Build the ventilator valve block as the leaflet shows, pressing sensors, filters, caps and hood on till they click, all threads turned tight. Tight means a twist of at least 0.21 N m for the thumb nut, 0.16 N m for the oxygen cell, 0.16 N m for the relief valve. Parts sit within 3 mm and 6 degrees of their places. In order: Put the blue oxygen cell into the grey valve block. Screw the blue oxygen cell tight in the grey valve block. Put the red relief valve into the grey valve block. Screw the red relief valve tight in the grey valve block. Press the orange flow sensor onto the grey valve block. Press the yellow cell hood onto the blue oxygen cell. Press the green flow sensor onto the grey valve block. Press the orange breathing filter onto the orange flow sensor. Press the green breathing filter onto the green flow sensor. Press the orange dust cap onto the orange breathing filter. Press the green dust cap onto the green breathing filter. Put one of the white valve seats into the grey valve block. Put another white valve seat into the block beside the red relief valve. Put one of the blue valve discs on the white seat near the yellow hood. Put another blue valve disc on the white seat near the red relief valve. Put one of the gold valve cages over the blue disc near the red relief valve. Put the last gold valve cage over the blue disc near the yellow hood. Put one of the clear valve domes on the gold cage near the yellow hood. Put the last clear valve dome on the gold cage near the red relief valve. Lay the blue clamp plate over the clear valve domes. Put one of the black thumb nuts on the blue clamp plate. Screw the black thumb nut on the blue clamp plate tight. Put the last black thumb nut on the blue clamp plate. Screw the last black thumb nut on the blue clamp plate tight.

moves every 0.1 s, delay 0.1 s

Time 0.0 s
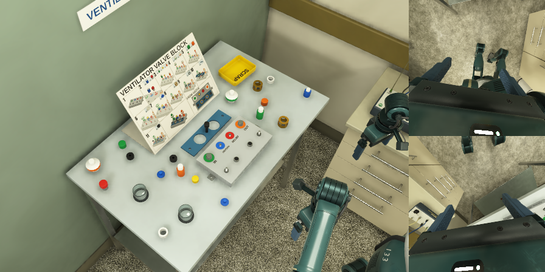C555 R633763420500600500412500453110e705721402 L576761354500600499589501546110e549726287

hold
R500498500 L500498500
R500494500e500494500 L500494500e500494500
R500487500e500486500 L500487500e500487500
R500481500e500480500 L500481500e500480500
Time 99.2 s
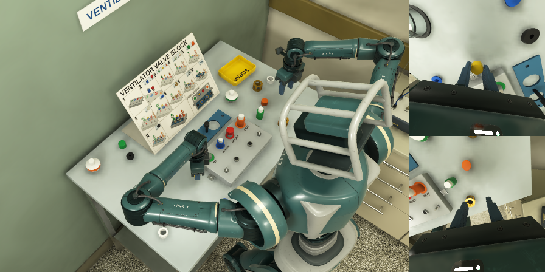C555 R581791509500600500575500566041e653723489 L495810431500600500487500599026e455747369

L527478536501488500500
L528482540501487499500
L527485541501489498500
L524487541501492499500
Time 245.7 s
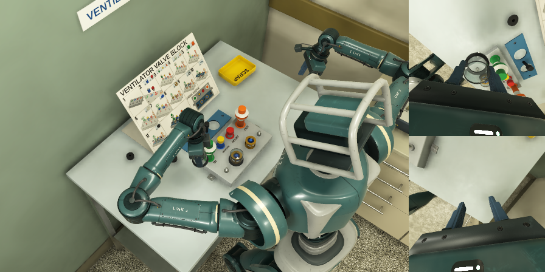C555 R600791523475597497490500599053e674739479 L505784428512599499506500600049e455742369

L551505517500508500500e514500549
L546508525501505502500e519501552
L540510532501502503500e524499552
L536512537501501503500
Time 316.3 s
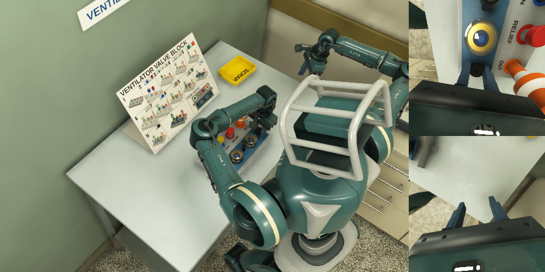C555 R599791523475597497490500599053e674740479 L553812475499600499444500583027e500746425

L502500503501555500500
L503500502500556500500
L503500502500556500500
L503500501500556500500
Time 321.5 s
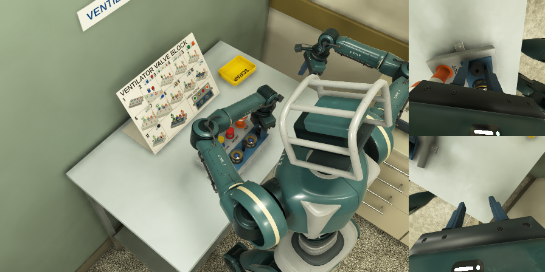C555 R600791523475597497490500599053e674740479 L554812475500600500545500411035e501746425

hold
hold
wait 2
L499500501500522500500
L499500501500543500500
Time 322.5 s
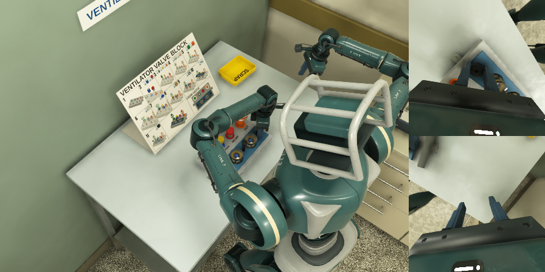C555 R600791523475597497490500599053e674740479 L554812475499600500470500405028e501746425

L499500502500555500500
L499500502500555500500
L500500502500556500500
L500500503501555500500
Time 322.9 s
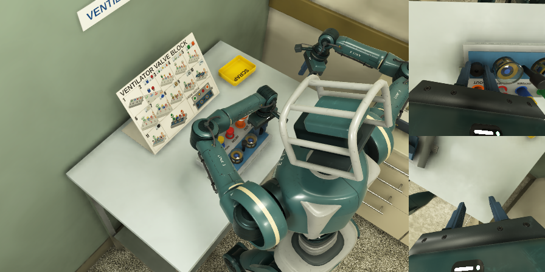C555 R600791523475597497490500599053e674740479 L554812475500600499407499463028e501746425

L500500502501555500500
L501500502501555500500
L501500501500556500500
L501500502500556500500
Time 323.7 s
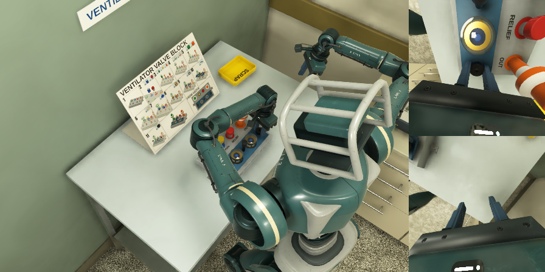C555 R600791523475597497490500599053e674740479 L554812475500600500452500588027e501746425

L501500501500555500500
L501500501500556500500
L501499501500555500500
L501499501500555500500
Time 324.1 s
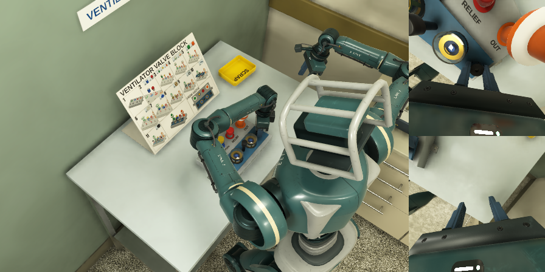C555 R600791523475597497490500599053e674740479 L554813475499600500537501593027e501746425

L501499501500556500500
L501499501500555500500
L501499501500555500500
L501499501500555500500
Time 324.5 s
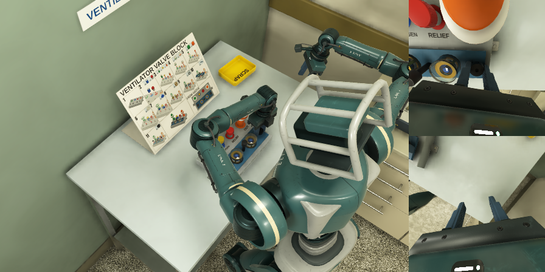C555 R600791523475597497490500599053e674740479 L554813475500600500592500540027e500746425

L501499501500555500500
L501499501500555500500
L501499501500556500500
L501499501500552501510
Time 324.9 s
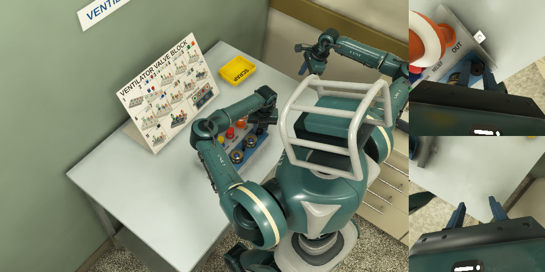C555 R600791523475597497490500599053e674740479 L554813475500600500596500473027e500746425

L501499501500533501500
L500499501500514500500
L500500500
L500500500500496500500
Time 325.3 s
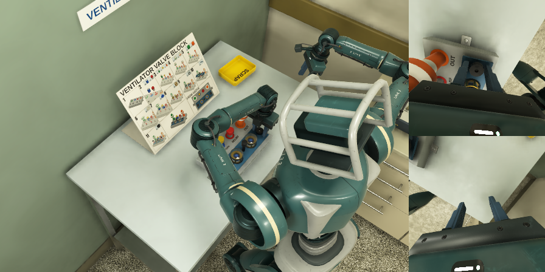C555 R600791523475597497490500599053e674740479 L554812475500600500578500438037e500746425

L501501500500477500500
L500500500500457500500
L500500500500446500500
L499500500500444500500
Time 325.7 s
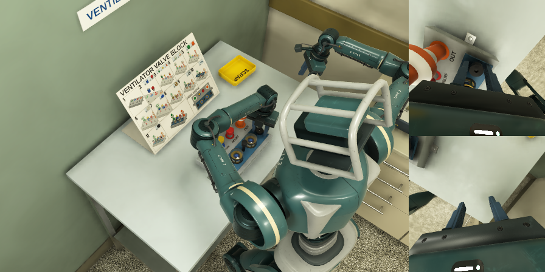C555 R600791523475597497490500599053e674740479 L554812475500600500597500474037e501746425

L500500500500444500500
L500500500500444500500
L500500500500444500500
L500500500500443500500
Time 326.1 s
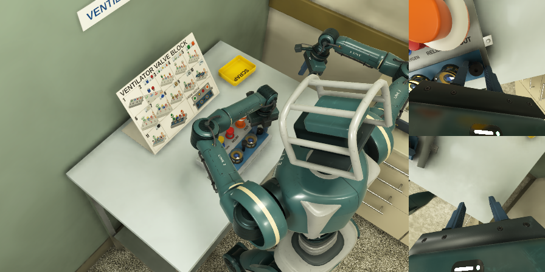C555 R600791523475597497490500599053e674740479 L554812475499600500580501560037e501746425

L500500500501443499500
L500500500501444499500
L499500500500443500500
L500500500500444500500
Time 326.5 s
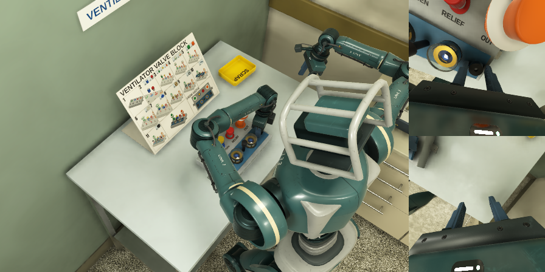C555 R600791523475597497490500599053e674740479 L554812475500600500512500599037e501746425

L501500500500444500500
L500500500500444500500
L500500500500443500500
L500500500501443500500
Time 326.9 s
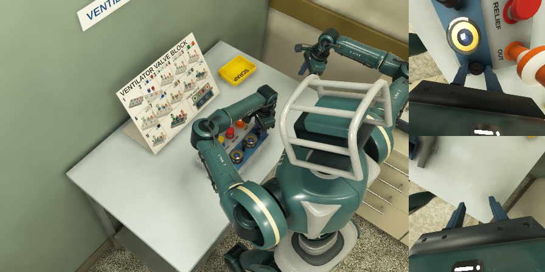C555 R600791523475597497490500599053e674740479 L554812475499600500445500583037e501746425

L500500500501443500500
L500500500500443500500
L500500500500444499500
L500500500500444500500
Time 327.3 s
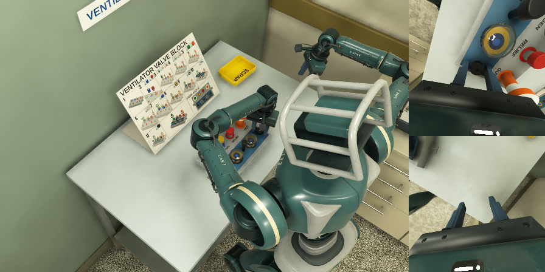C555 R600791523475597497490500599053e674740479 L554812475499600500401499517037e501747425

L499500500500443500500e500496500
L500500500500443500500
L500500500501444500500
L501500500500443500500
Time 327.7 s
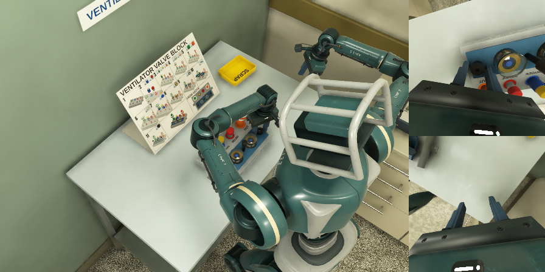C555 R600791523475597497490500599053e674739479 L554812475499600500420499441037e501746425

L500500500500443500500
L500500500500443499500
L500500500500444500500
L500500500500447500500
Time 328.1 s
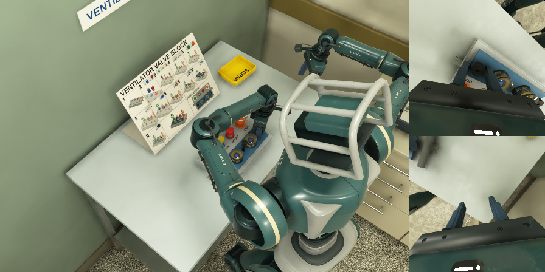C555 R600791523475597497490500599053e674739479 L554812475500600500488500401037e501746425

L500500500500466500500
hold
L500500500500498500500
L500500500500500500485
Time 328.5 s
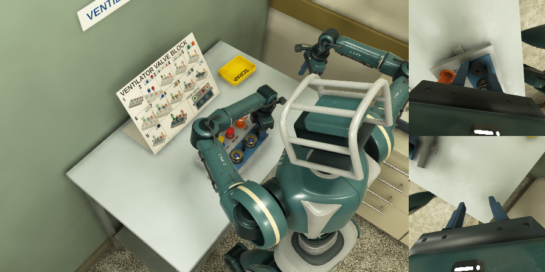C555 R600791523475597497490500599053e674739479 L554812475500600500528500404037e501746425

hold
hold
hold
hold
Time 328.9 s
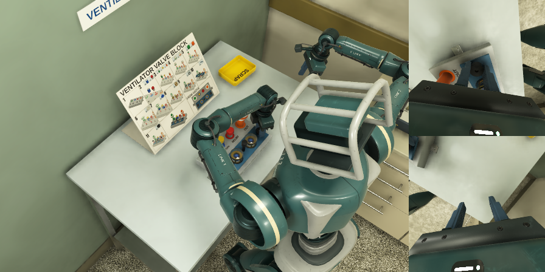C555 R600791523475597497490500599053e674739479 L554812475500600499528500404027e501746425

hold
L500500501501523500500
L500500501500545500500
L500500501500556500500
L499500501500557500500
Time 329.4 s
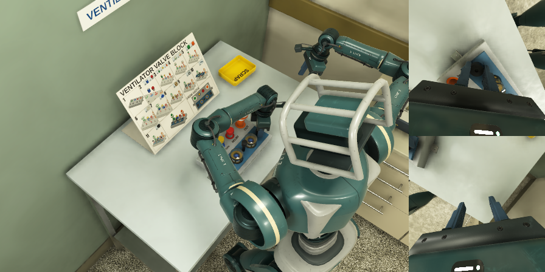C555 R600791523475597497490500599053e674739479 L554813475500600500468499405027e501746425

L499500502500557500500
L500499502500557500500
L500499502500557500500
L500499502500557500500
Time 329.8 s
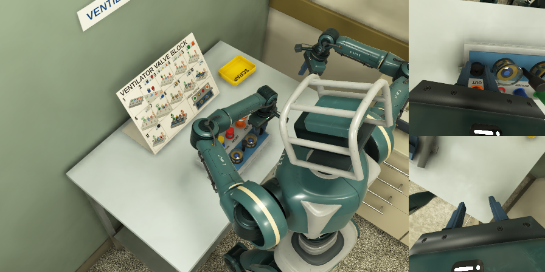C555 R599791523475597497490500599053e674739479 L554813475500600500409499458027e501746425

L500499502500557500500
L500499502500558500500
L500499503500557500500
L501499503500557500500
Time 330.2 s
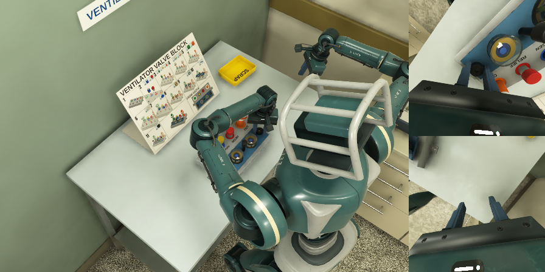C555 R600791523475597497490500599053e674739479 L554813475500600499404500528027e500746425

L501499503500557500500
L501499502501557500500
L501499502501558500500
L502499502500558500500
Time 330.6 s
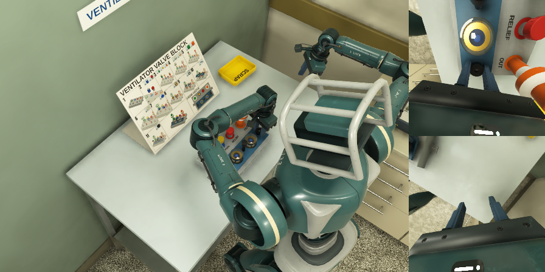C555 R600791523475597497490500599053e674739479 L554813475499600499454500589027e500746425

L502499502500557500500
L502499502500555500500
L502499501500547500500
L502499501500538500500
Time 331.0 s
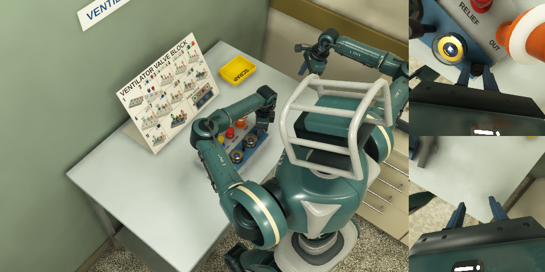C555 R599791523475597497490500599053e674739479 L554813475499600500534500594027e501746425

L502499501500534500500
L502499501500533500500
L502499501500533500500
L502499501500532500500
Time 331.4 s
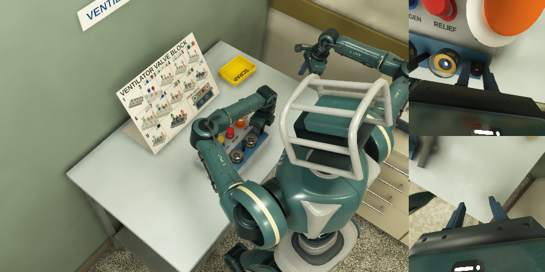C555 R600791523475597497490500599053e674739479 L554813475499600500572500569027e501746425

L502499501500532500500
L501499500500531500500
L501499500500525500500
L500500500500491500500
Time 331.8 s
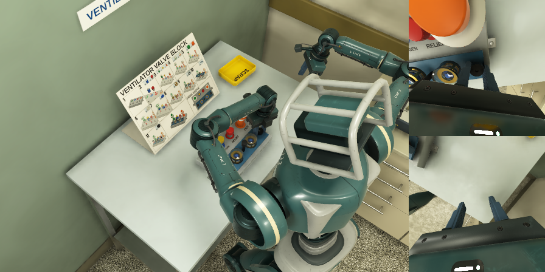C555 R600791523475597497490500599053e674739479 L554813475500600500591500541027e500746425

hold
hold
hold
hold
L500500500500513500500
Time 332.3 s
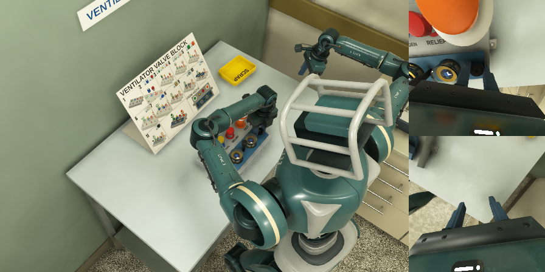C555 R600791523475597497490500599053e674739479 L554813475499600500584500554027e501746425

L500500500500524500500
L500500500500521500500
hold
hold
